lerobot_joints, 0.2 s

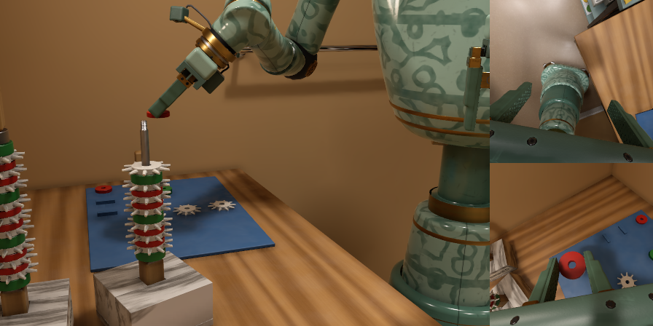R joints -29 19 26 137 133 112 24, 227 -524 252, 22 -67 -71, -95 -31 0, 36. L joints 94 12 -108 106 111 -86 119, 349 4 282, 0 0 -100, -1 -100 0, 110. Torso joints 498. Base. Camera 977 -145 393, -92 -28 -28, -29 96 1
{"right_j1.pos": -28.9, "right_j2.pos": 19.1, "right_j3.pos": 26.3, "right_j4.pos": 137.2, "right_j5.pos": 133.1, "right_j6.pos": 111.9, "right_j7.pos": 23.7, "right_grip.pos": 33, "left_j1.pos": 93.6, "left_j2.pos": 11.9, "left_j3.pos": -108.5, "left_j4.pos": 106.4, "left_j5.pos": 111.5, "left_j6.pos": -85.8, "left_j7.pos": 119.2, "left_grip.pos": 100, "t1.pos": 498.0, "forward.pos": 0.0, "left.pos": 0.0, "turn_left.pos": 0.0}

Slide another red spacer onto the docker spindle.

{"right_j1.pos": -23.8, "right_j2.pos": 24.4, "right_j3.pos": 22.0, "right_j4.pos": 139.9, "right_j5.pos": 133.3, "right_j6.pos": 118.5, "right_j7.pos": 16.8, "right_grip.pos": 24, "left_j1.pos": 93.6, "left_j2.pos": 11.9, "left_j3.pos": -108.5, "left_j4.pos": 106.4, "left_j5.pos": 111.5, "left_j6.pos": -85.8, "left_j7.pos": 119.2, "left_grip.pos": 100, "t1.pos": 498.0, "forward.pos": -0.1, "left.pos": 0.0, "turn_left.pos": 0.0}
